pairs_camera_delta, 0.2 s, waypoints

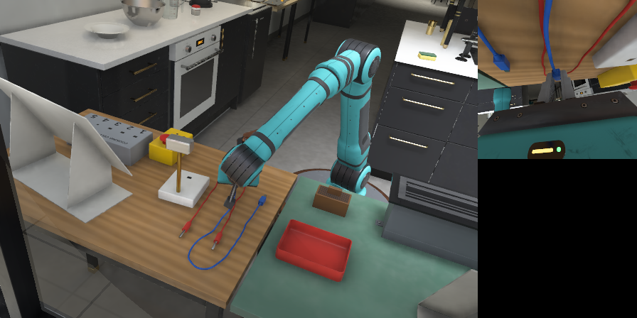R -8 69 1160, -7 24 97, -99 -9 -5, 14. Base. Camera 713, 11 -84 -52

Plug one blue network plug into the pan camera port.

position x=+0 y=-4 z=-2 rotation rx=-0.7 ry=-1.6 rz=-1.4 grip=-14
